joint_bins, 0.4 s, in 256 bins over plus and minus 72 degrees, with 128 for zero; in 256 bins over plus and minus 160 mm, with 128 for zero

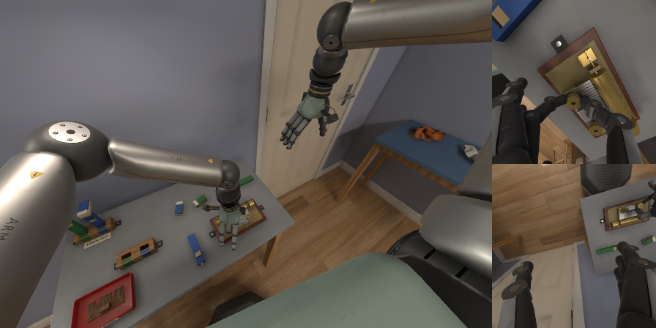R joints -28 136 30 103 -73 37 42, 502 -379 351, 0 0 -100, 0 100 0, 126, tips 0 -75 145, 23 74 147, 0 74 147, -23 74 147. L joints 99 -7 -121 96 -58 6 -17, 420 -75 57, 0 1 -100, 88 -47 0, 16, tips 0 17 144, 23 -78 145, 0 -16 145, -23 -84 143. Torso joints 782. Base. Camera 132 -30 691, 66 -23 -71, -34 -94 0

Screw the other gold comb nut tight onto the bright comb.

128 128 128 128 128 128 128 255 128 128 128 128 128 128 128 128 128 128 128 128 128 128 129 128 127 128 131 34 128 155 143 128 128 128 128 91 153 128 130 130 128 128 128 128
